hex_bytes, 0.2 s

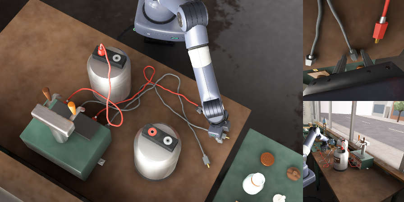R 336 1570 565, 31 94 -13, 37 0 93, 46. Camera 1590, 3 91 41, 100 -3 0

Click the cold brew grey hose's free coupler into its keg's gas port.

81B805844800800800945
